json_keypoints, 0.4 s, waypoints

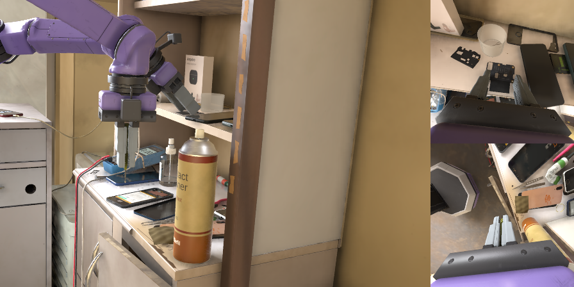R 519 -151 147, 0 0 -100, 99 -17 0, 7. L 730 30 221, 71 -1 -70, -1 -100 0, 51. Camera 237 -937 350, 50 84 -19, 86 -50 7
{"right": {"points": [518.6, -150.7, 267.5, 505.9, -149.0, 147.4, 532.3, -153.5, 147.6]}, "left": {"points": [644.6, 30.5, 305.2, 730.1, -5.8, 221.2, 730.6, 65.3, 221.2]}}

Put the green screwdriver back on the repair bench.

{"right": {"points": [519.3, -149.5, 267.5, 509.8, -148.5, 147.4, 529.7, -151.9, 147.5]}, "left": {"points": [570.5, 33.9, 312.9, 656.3, -2.8, 229.5, 657.3, 68.5, 229.5]}}
